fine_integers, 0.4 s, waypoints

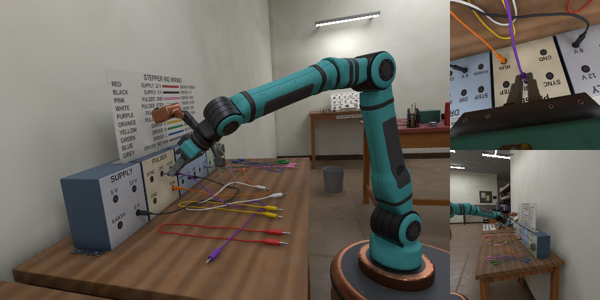R 586 624 119, 71 22 -67, -30 95 0, 11. Camera 3 1161 310, 58 -80 -18, -81 -57 -9
58600,62429,11888,-3558,22786,1530,1096

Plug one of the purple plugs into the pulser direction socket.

59521,62725,12083,-3569,22790,1531,0
